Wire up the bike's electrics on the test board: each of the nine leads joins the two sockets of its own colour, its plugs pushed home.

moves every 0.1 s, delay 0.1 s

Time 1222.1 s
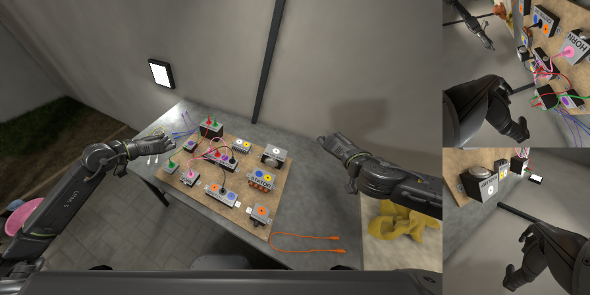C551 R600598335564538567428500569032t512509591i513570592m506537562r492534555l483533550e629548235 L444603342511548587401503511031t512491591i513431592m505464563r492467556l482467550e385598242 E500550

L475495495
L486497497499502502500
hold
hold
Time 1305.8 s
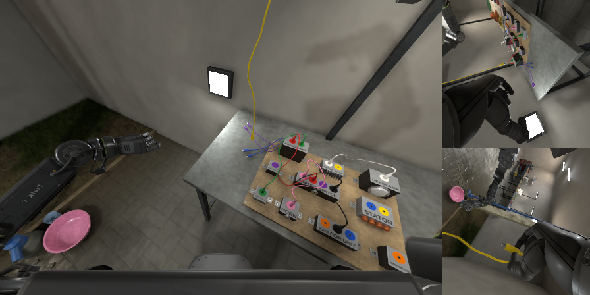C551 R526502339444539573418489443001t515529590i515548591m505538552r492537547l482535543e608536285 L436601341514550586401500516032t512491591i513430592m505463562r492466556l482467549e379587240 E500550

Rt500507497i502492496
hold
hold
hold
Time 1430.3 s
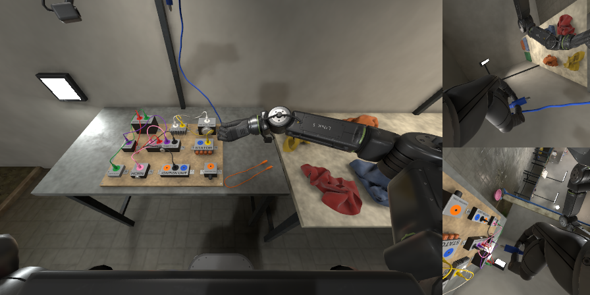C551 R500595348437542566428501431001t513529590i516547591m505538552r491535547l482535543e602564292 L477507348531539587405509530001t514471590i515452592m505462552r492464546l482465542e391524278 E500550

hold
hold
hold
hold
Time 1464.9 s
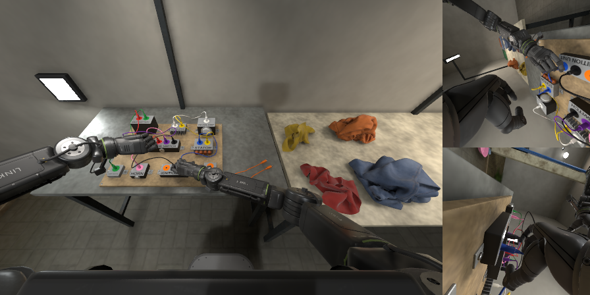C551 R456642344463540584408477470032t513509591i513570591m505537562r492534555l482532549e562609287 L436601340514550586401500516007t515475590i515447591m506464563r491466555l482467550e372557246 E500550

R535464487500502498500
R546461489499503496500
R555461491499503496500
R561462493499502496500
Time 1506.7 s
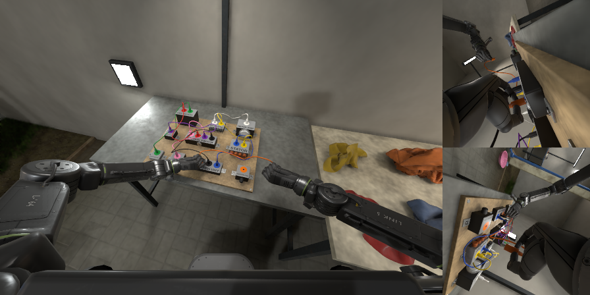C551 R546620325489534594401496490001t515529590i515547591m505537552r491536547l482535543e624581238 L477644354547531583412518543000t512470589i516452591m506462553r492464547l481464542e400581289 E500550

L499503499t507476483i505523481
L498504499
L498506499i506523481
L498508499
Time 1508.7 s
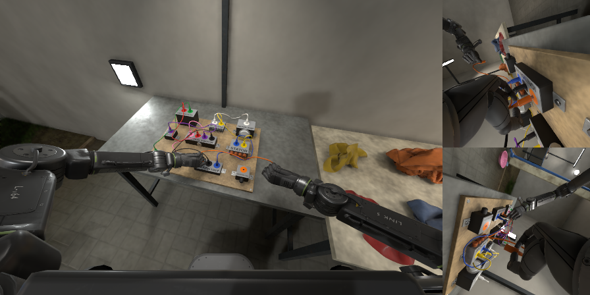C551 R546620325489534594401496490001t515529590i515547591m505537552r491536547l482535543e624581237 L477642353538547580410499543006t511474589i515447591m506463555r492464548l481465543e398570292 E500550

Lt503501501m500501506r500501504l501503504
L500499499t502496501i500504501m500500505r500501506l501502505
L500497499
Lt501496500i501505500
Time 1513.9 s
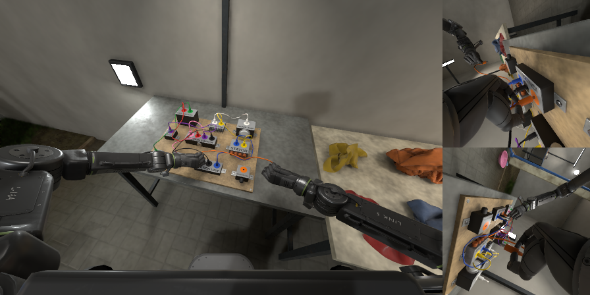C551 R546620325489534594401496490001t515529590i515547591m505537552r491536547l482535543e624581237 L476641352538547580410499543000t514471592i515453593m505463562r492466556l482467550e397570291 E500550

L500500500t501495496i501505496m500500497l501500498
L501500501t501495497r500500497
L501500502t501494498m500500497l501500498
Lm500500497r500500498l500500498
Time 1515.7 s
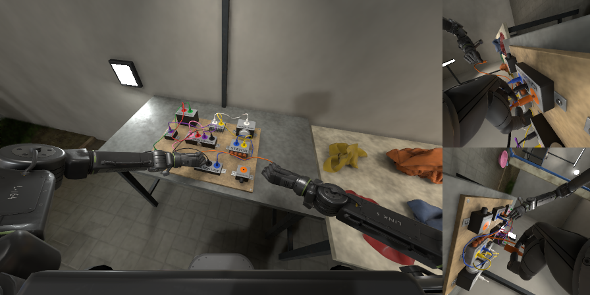C551 R546620325489534594401496490001t515529590i515547591m505537552r491536547l482535543e624581237 L477641353538547580410500543007t514475590i515448592m505463557r492467552l482467546e398570291 E500550

Lr500500502l500500501
Lm500500503r500500502l500500501
Ll500500501
Lt500497500i500503500r500499502l501500503
L499499499t500495500i500505500
L498499498i500505500
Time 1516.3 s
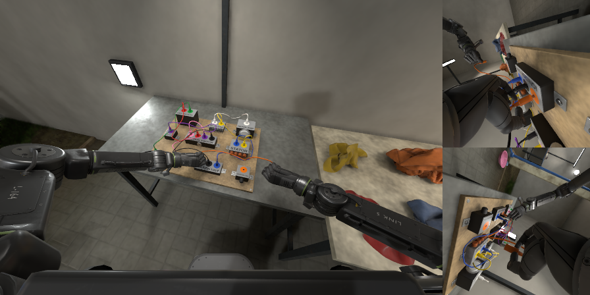C551 R546620325489534594401496490001t515529590i515547591m505537552r491536547l482535543e624581237 L477641353538547580410500543005t514474590i515448592m506463562r492466555l482467549e398570291 E500550

Li501505500l500500501
Lt501498500i501505500
Li501505500
L500500499t500500499i500502498
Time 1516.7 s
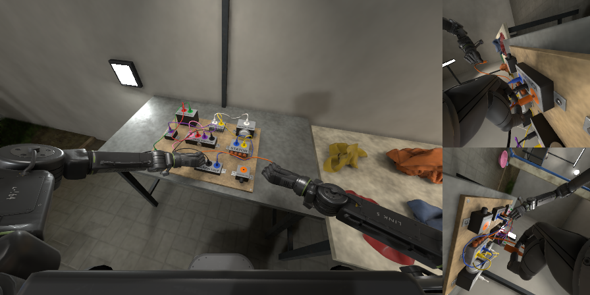C551 R546620325489533594401496490001t515529590i515547591m505537552r491536547l482535543e624581237 L476641353538547580410500543000t514471591i516453593m506463562r492466555l482467550e397570291 E500550

Lt501497497i501504496m500500498r500500498l500500498
Lt501496497i501505496m500500497
Lt501495497r500500497l501500498
Lt501495498m500500497l501500498
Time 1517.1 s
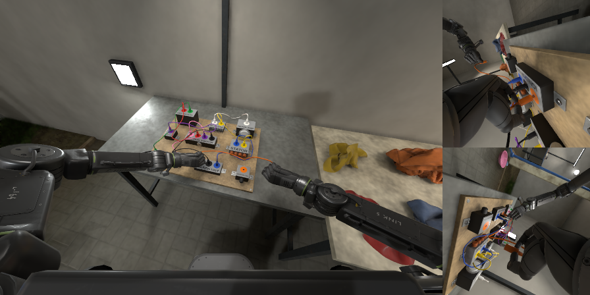C551 R546620325489534594401496490001t515529590i515547591m505537552r491536547l482535543e624581237 L476641353538547580410500543000t514471590i516453592m506463560r492466553l482467548e398570291 E500550

Lm500500497r500500498
Lr500500498l500500498
Lt500497499i500503499m500500499r500500499l500500499
Lt500500499i500501500m500500502r500500501l500500501
L500500500t500501500i500499500m500500502
Lt500502500i500498500
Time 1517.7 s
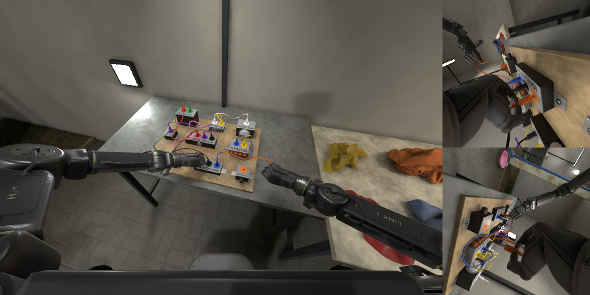C551 R546620325489534594401496490001t515529590i515547591m505537552r491536547l482535543e624581237 L476641353538547580410500543001t514472590i515453592m506463558r492466552l482467547e398570291 E500550

L500499500t500503500i500497500
L500499500t500504500i500496500
Lt500502500
Li499496500m500500502r500500501l500500501
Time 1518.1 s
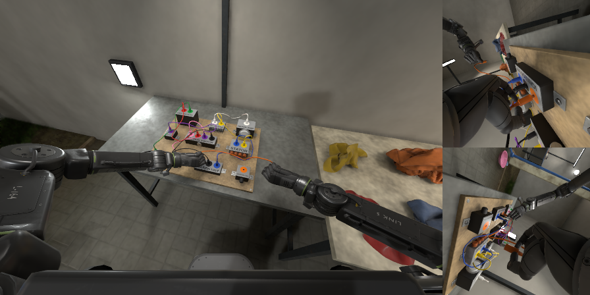C551 R546620325489534594401496490001t515529590i515547591m505537552r491536547l482535543e624581237 L477641353538547580410500543006t514475590i516449592m506463559r492466552l482467548e398570291 E500550

Lm500500503r500500502
Ll500500501
L500499499499500501500t500500501r500500502l500500502
hold
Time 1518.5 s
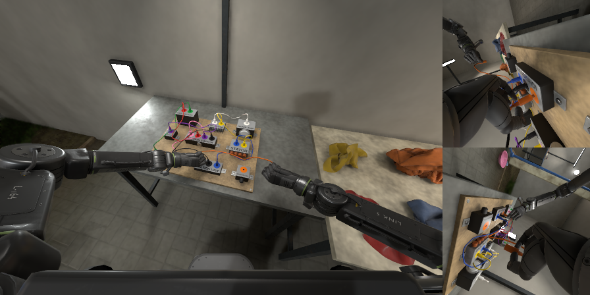C551 R546620325489534594401496490001t515529590i515547591m505537552r491536547l482535543e624581237 L477641353538547580410500543007t514475590i515446592m506463562r492466554l482467549e398570292 E500550

hold
hold
L498499498t500498500i500503500
L497499497t501495500i501505500
L497500497i501505500
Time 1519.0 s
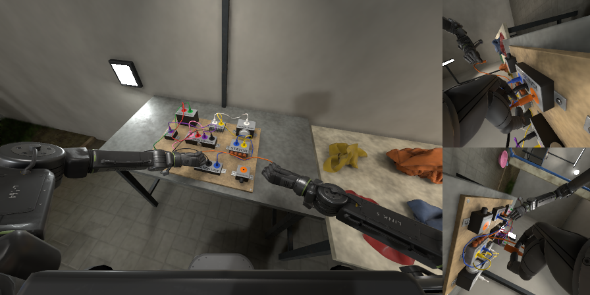C551 R546620325489534594401496490001t515529590i515547591m505537552r491536547l482535543e624581237 L476641353538548579410500543006t514474591i515447592m506463562r492466555l482467550e398569292 E500550

Lt500497500i501505500
Lt500498500i501505500
Lt500498500i500501500
L500500499t500500498i500502498
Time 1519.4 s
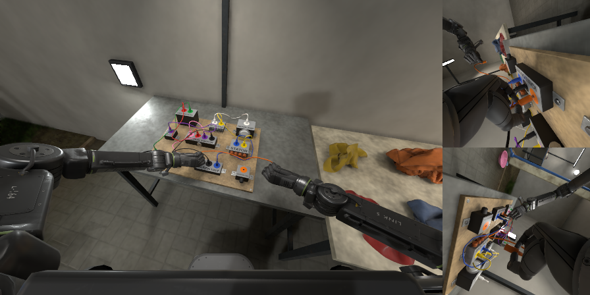C551 R546620325489533594401496490001t515529590i515547591m505537552r491536547l482535543e624581237 L476641353538548579410500543000t515471591i516452593m506463562r492466555l482467550e397569291 E500550

L501500499t500497497i500505496m500500498r500500498l500500498
L502500499t501497497m500500497
L502499500t501495498i501506498r500500497l501500498
Lm500500497l501500498
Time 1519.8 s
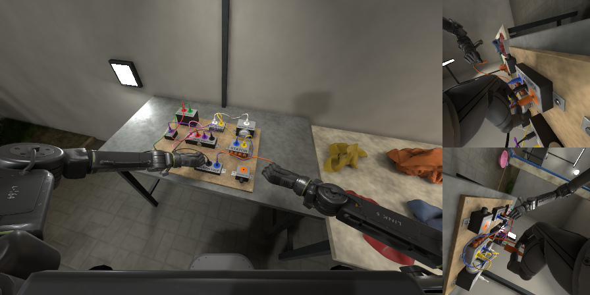C551 R546620325489534594401496490001t515529590i515547591m505537552r491536547l482535543e624581237 L476641353538548579410500543001t514471590i515453591m506463560r492466554l482467548e398569291 E500550

Li501505498r500500498
L500500499m500500497r499500498l500500498
L500500499
Lm500500497r500500498l500500498
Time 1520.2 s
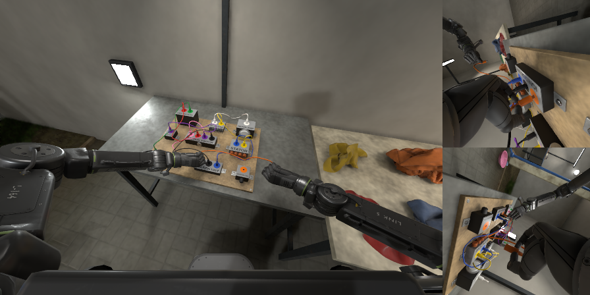C551 R546620325489534594401496490001t515529590i515547591m505537552r491536547l482535543e624581237 L477641353538548579410500543001t514472591i515453592m506463556r492466551l483467546e398570292 E500550

hold
L500500499t502490495i502509495m500499498r500499498l500499498
L501500499t502485492i503513491
L501501499t503483490i503515489
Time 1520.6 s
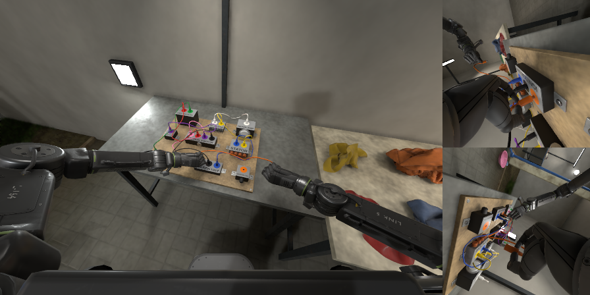C551 R546620325489533594401496490001t515529590i515547591m505537552r491536547l482535543e624581237 L477641353538548579410500543001t514472591i517453592m506462554r492466549l482466544e398570292 E500550

L500502499t503482489i502517488r500499499l500499499
L500503499m500500499
L499505498r500499499
L498507499
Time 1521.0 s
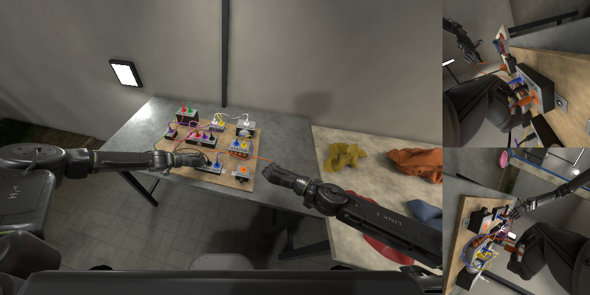C551 R546620325489533594401496490001t515529590i515547591m505537552r491536547l482535543e624581238 L477642353538548579410500543001t513471590i516453592m506462553r492465548l482465543e398570292 E500550

L497509499
L496511500t503485492i503514491r500499499
L496512499
L496513500
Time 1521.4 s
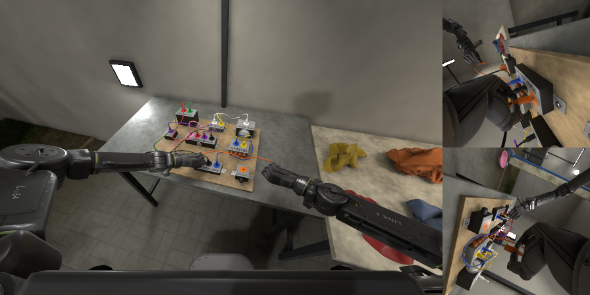C551 R546620326489533594401495490001t515529590i515547591m505537552r491536547l482535543e623581238 L477642353538547579410500543000t514466588i516457589m506462552r492464547l482465543e398571293 E500550

L496513501
Lt504487492i503513491
Rt502516491 Lt504486491i503514490
hold
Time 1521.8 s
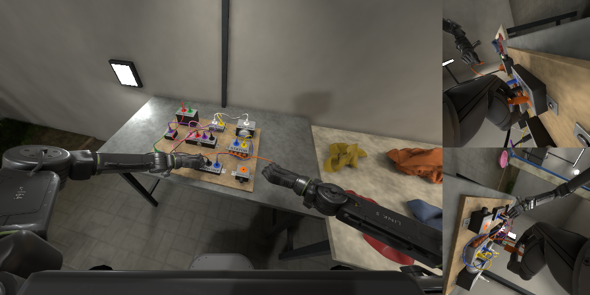C551 R546620326489533594401495490001t515529590i515547591m505537552r491536547l482535543e624581238 L476645353538548579410500543000t513465589i516458590m506462549r492464547l482465543e399572292 E500550

hold
Lt504485491i503515490
Li503515489
Lt504486491
L500503499t504491494i502509493m500501505r500501501l500500501
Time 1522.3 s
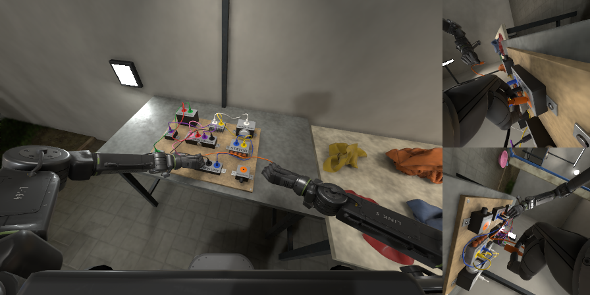C551 R546620326489533594401496490001t515529590i515548591m505537552r491536547l482535543e624581238 L476645353538548579410500543000t512465590i516458591m506462549r492464547l482465543e399572292 E500550

L500501499t503501498i500498498m500501507r500501503l501502503
L500498500501500500500t502509500i498490500m500501511r500503506l501502506
L500495501t502509501i498489501r500502507
L500492501t502509501i499490501m500500510
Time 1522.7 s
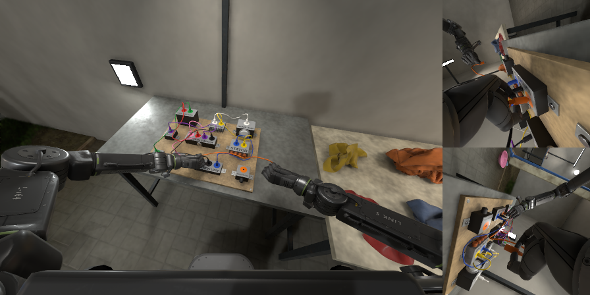C551 R546620326489533594401496490001t515529590i515548591m505537552r491536547l482535543e624581238 L476643353538547580410500543002t514471590i515450591m506464555r492466553l482467548e398571292 E500550

L501491502501500499500t501504501i500496501m500499509
L501493501t500501500i500499500m499498509l500500501
Li500501500m499498507
Lm499499505
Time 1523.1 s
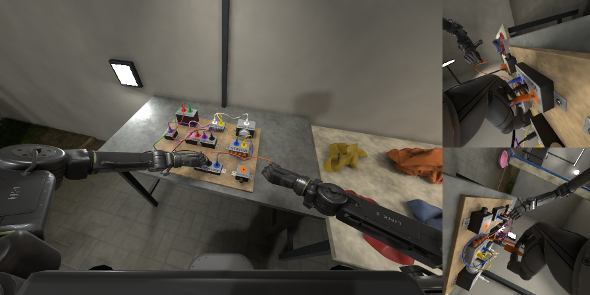C551 R546620325489534594401495490001t515529590i515548591m505537552r491536547l482535543e624581237 L477641353538547580410500543008t515475591i515446592m505463565r492467555l482467550e398570291 E500550

Lm500499503
Lm500500502
Lm500500499
hold
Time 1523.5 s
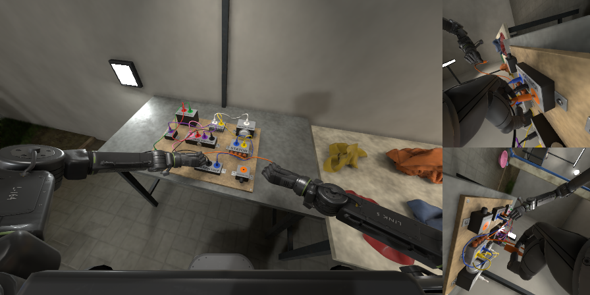C551 R546620325489533594401496490001t515529590i515548591m505537552r491536547l482535543e624581237 L477641353538546580410500543008t515475590i515446592m505463567r492467555l482467550e398570291 E500550

L501500497t500496500m500501496
L502500493e499500499
L503500491
Lm500500499
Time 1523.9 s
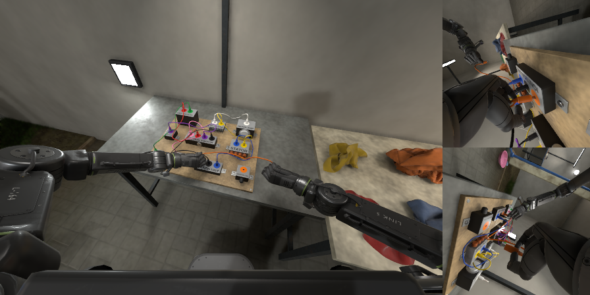C551 R546620325489534594401496490001t515529590i515548591m505537552r491536547l482535543e624581237 L477641352538546580410500543003t515471590i515447592m505464563r492467555l482467550e397570291 E500550

Lt500498500
L500500498t500501499i500502499
L500500500t500499498i500505498m500500498r500499499l500500499
L499500501t500497500i501505500m501500500r500500501l500500501
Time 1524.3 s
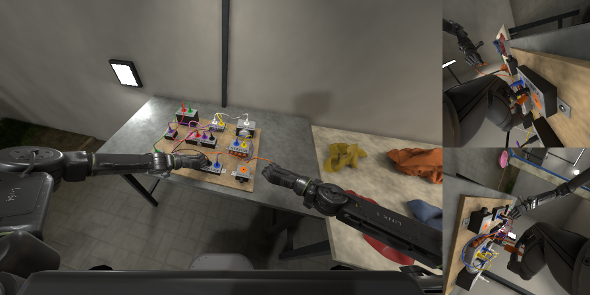C551 R546620325489534594401496490001t515529590i515548591m505537552r491536547l482535543e624581237 L478641351538546580410500543002t515471590i515448591m505463562r492466555l482467550e397571290 E500550

L498500503t500497501m500500501r500500501
L498499505i500504501m500500501l500500501
L498499504t500497500i500504500
L499499502t500497500i500505500
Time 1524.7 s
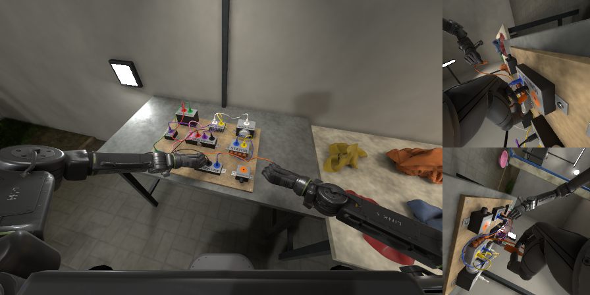C551 R546620325489534594401496490001t515529590i515548591m505537552r491536547l482535543e624581237 L477641352538546580410500543000t515467590i515453592m505464563r492466556l482467551e398570291 E500550

L499500500t500496500i501504500
Lt500501500i500501500
Lt500498498i500503498m500500499r500500499l500500499
Li500503498m500500498r500500498l500500498
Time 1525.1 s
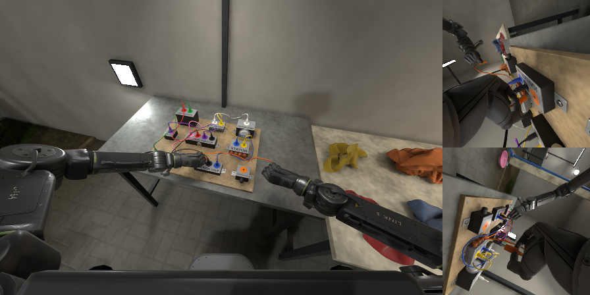C551 R546620325489534594401496490001t515529590i515548591m505537552r491536547l482535543e624581237 L477641353538546580410500543000t515466590i516456592m505464562r492466556l482467550e398570291 E500550

Lt501495497i501505497m500500497r500500497
Lt500498499i500503499m500500497l501500498
Lm500500497r500500498l501500498
Lr500500498
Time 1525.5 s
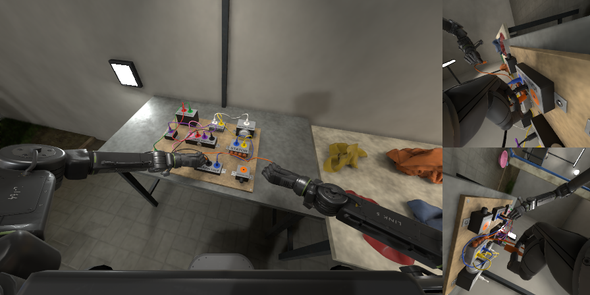C551 R546620325489534594401496490001t515529590i515548591m505537552r491536547l482535543e624581237 L477641353538546580410500543000t514466590i516457592m505463559r492466553l483467548e398570291 E500550

Lm500500498l500499498
Lr499499499
Lt500498500i500501499
Lt500506502i499493501m500500502r500500501l500500501
Lt498518503i497480501m500499503r500501502l500501502
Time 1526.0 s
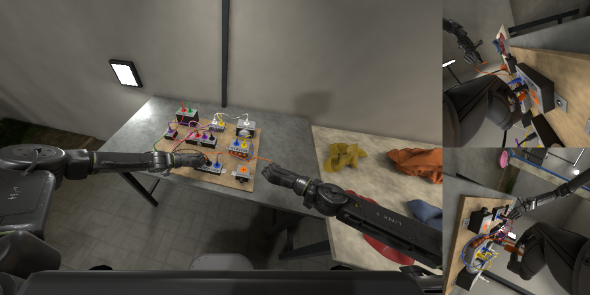C551 R546620325489534594401496490001t515529590i515548591m505537552r491536547l482535543e624581237 L477641353538546580410500543000t514466590i516456592m505463557r491466551l482466546e398570291 E500550

Lt497523501i497475500m500499503r500501503l500501503
Lt498519500m500500502r500500502
Lt500511500m500501503r500500502
Lt501505499l500500501
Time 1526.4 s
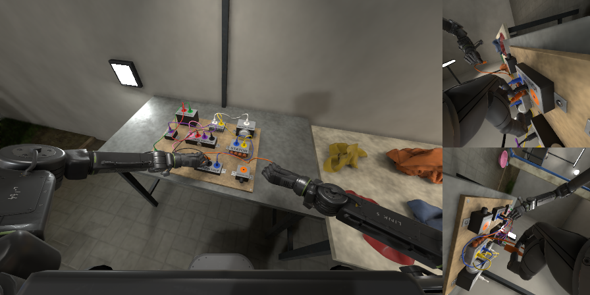C551 R546620325489534594401496490001t515529590i515548591m505537552r491536547l482535543e624581237 L477641353538546580410500543028t512488592i513432592m505463560r492467554l482467549e398570291 E500550

Lt500502499r500500501
L500499499t500501499
hold
hold
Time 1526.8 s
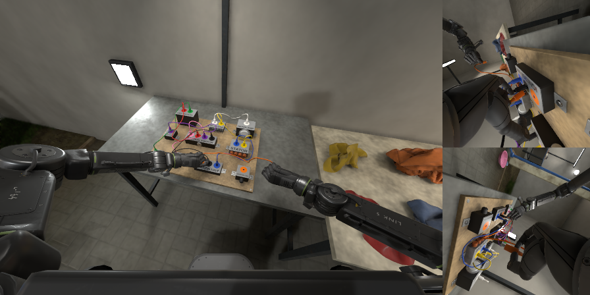C551 R546620325489534594401496490001t515529590i515548591m505537552r491536547l482535543e624581237 L477641353538546580410500543031t513491591i513430592m505464562r492467555l482467550e398570291 E500550

L500498499
L499496498
L498493495
L496489491
L494484487
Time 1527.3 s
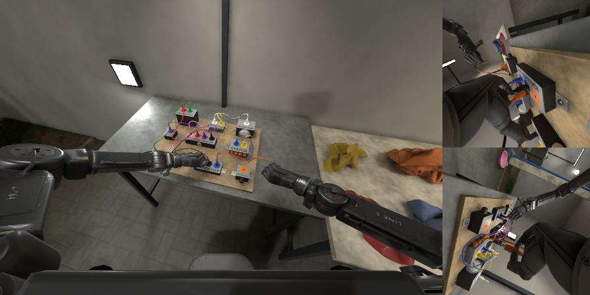C551 R546620325489534594401496490001t515529590i515548591m505537552r491536547l482535543e624581237 L477640352538546580410500543031t513491591i513430592m505464562r492467555l482467550e396569290 E500550

L493481486
L494481486
L495484489500500500500
hold
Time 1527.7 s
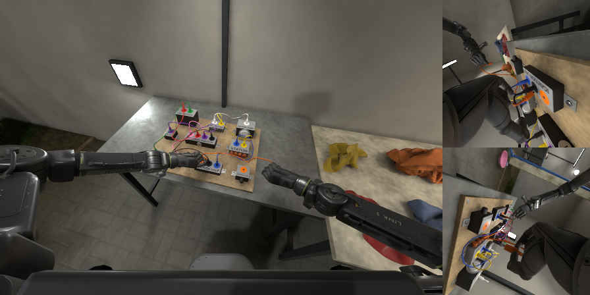C551 R546620325489533594401496490001t515529590i515548591m505537552r491536547l482535543e624581237 L475634348538546580410500543032t513491591i513430592m505464562r492467555l482467550e392566287 E500550

hold
hold
L500499499
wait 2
R496494500 L496498494
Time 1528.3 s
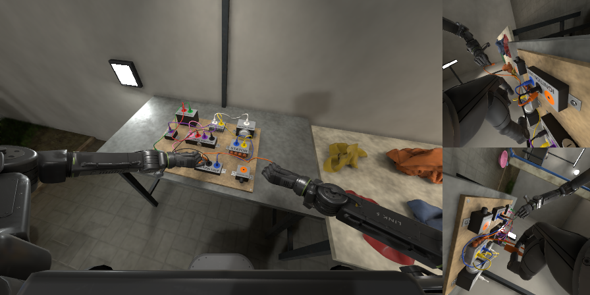C551 R546620325489534594401496490001t515529590i515548591m505537552r491536547l482535543e624581237 L474633347538547580410500543032t513491591i513430592m505464562r492467555l482467550e391565286 E500550

R491487502 L491497487
R484475505 L482491479500498500500
R478466507 L474485473500497500500
R473457510 L464476473500494500500
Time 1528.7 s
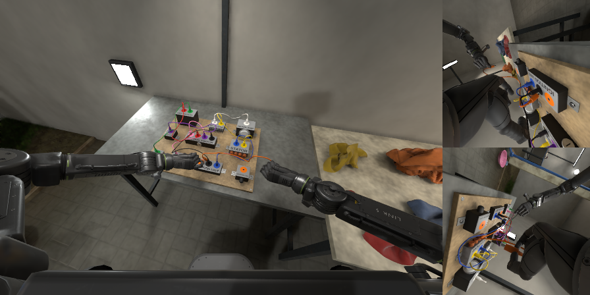C551 R543615327489533594401495490001t515529590i515548591m505537552r491536547l482535543e625577244 L471631343537547580409500542032t513491591i513430592m505464562r492467555l482467550e386564280 E500550

R468450511 L456469476499491500500
R464446512500499500500 L450465484499489500500
R461444512500498500500 L446464491499488500500
R458445511500497500500 L443465498499487500500
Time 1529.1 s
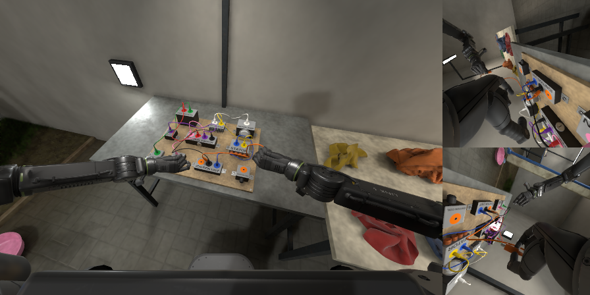C551 R532599331490533594401495491001t515529590i515548591m505537552r491536547l482535543e623573258 L456621336529547583406500533032t513491591i513430592m505464562r492467555l482467550e376556265 E500550

R456446511500496500500e479490555 L440467502499486500500e484484451
R453448510500496500500 L439470505499486500500
R451450509501496500500 L438473508499486500500
R448452507501495500500 L437476509499485500500
